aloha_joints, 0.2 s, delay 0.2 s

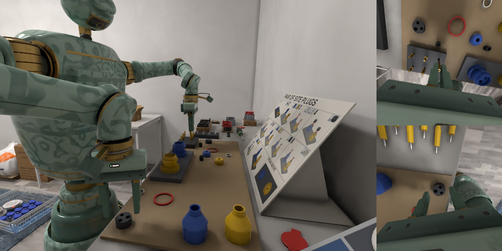R joints 101 72 -111 131 102 -88 157, 369 -303 49, 1 0 -100, -94 -34 -1, 49. L joints 115 49 -115 122 115 -86 96, 426 208 101, 1 0 -100, 1 -100 0, 7. Torso joints 272. Camera 572 -614 303, -19 96 -22, 98 19 -1
[2.001, 0.850, -2.012, 2.125, 2.011, -1.504, 1.682, 0.06, 1.765, 1.253, -1.945, 2.281, 1.778, -1.539, 2.739, 0.44, 0.272]

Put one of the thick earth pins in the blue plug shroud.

[2.151, 0.696, -1.954, 2.132, 2.228, -1.563, 1.818, 0.00, 1.765, 1.253, -1.945, 2.280, 1.778, -1.538, 2.738, 0.44, 0.272]
